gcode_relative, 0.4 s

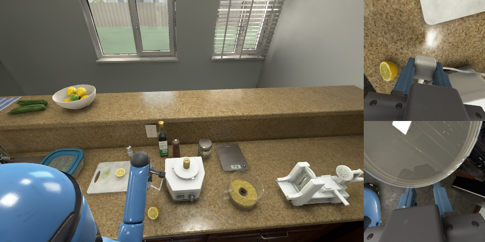R 190 -629 1136, 12 -42 -90, -29 -88 38, 33. L 415 376 1026, 7 7 -100, 99 9 8, 35. Base. Head 25 38. Camera 109 36 1768, 71 33 -62, 42 -91 0

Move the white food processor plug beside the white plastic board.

T1 G91 G1 X0.0 Y0.0 Z0.0 A0.0 B0.0 C0.0 S1.5
T2 G91 G1 X1.5 Y0.9 Z-22.1 A-4.0 B2.0 C22.9 S26.1
